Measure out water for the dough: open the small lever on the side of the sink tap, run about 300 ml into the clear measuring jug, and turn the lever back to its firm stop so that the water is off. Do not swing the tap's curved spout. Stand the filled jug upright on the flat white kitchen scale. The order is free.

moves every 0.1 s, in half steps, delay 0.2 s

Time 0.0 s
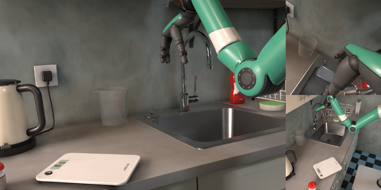C510 R527516525500600500457500590119t521486652i530630654m506630655

hold
Rt500498500i500503499m500501500
Rt500490496i500512494m500507496
Rt499481490i500521487m500512492
Rt502475483i500525481m500523483
Rt501478483i500520482m500523482
Rt502487487
Rt497494493i500505494m500509492
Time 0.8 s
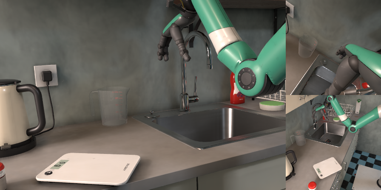C510 R527516525500600500457500590119t522464640i530652640m506647643

Rt499498497
Rt499501500i500498501m500499501
R498502500500502502500t501506505i500492507m500492507
R494504501501506506500t500511510i500488511m500488511
R488506499501512512500t500512510i500489510m500488510
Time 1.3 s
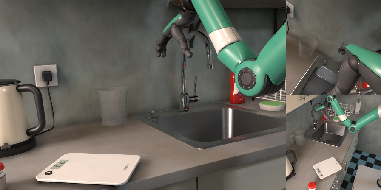C510 R527516526500600500457500590119t521456630i530658632m506659633

R482510498502518516500t500510507i500495504m500495504
R476512498502522520500t500502502i500496503m500496503
R474514499502524522500
R474514499504526524500t500498500
R474516499504526524500t500501500
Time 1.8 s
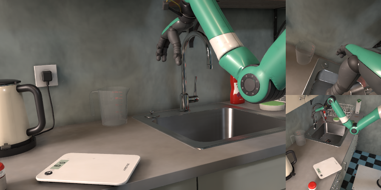C510 R522518525488599502469495595119t521469641i530647642m506647643

R472516499502526524500t500502501
R470516499502526524500t500500499
R468516499504526524500t500503501i500497501m500498500
R468518499504526524500t500501501i500501500m500501500
R466520499504526524500t500501501i500501500m500501500
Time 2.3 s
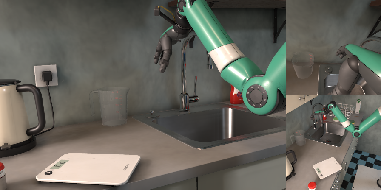C510 R513522526467594510496488599119t522469642i530645644m506646645

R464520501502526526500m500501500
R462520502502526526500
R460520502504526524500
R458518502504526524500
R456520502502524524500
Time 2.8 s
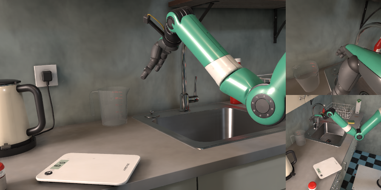C510 R502527526449583524527489596119t521471643i530646644m506646645

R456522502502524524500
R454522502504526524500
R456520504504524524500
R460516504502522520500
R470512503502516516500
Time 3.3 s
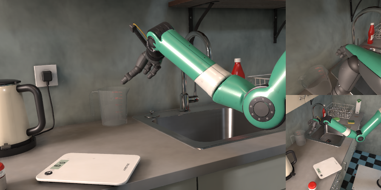C510 R489532528439569540551495586119t521471643i530646644m506646645

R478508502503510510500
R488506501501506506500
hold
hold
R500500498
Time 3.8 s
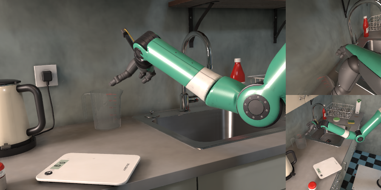C510 R482535529437561548561500579119t521471643i530646644m506646645

R495500488
R488500475
R478500458
R469504451t500502501i500498501m500498501
R459518468t500504501i500497501
R451532495t500502501i500497502m500498502
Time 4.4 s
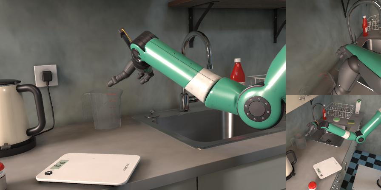C510 R480535524437562548561500580119t521471643i530646644m506646645

R453538515t500504502i500498501m500499500
R460536524t500509504i500493503m500496501
R464534528t500502502i500498502m500497502
R468534525t500502501i500498501m500499501
R476526520t501510503i500493502m500496501
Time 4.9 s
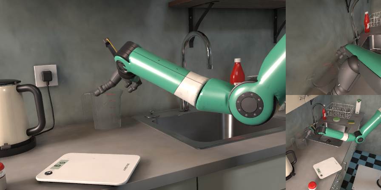C510 R469542522438562548561500579119t521474644i530642645m506643646

R483516516t500499500i500501500m500501500
R493508509t500505502i500496502m500497501
Rt500493498i500505499m500501501
R500498500i500502500
Rt500498500i500501500m500500501
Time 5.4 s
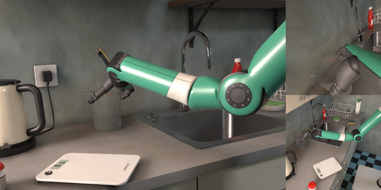C510 R462549527437562548561500580119t521481648i530638648m506640648

Rt500506504i500493504m500493504
Rt500511506i500487507m500488506
Rt500511505m500488505
Rt500511503i500502499m500489503
Rt501500500
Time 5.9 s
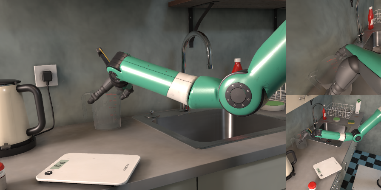C510 R462549527437562548561500580119t521481649i530636650m506636651

Rm500495500
Rt500494498m500496499
Rm500496500
Rt500505501i500495502m500499500
Rt500524505i500482506m500491500
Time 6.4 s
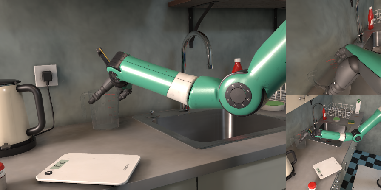C510 R462549527437562548561500580119t522486652i530635651m506623655

Rt500538506i499474508m500486500
Rt501538504i499475506m500484499
Rt501538502i499475505m500482499
Rm501484499
Rt501540502i499476504
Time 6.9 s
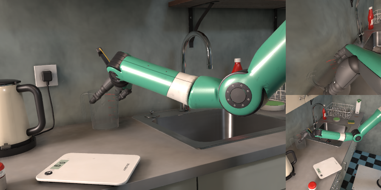C510 R462549527437561548561500580111t521492653i530628654m506619655

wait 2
Ri499480504
R500498500
R500484500
R502464500
R518444500
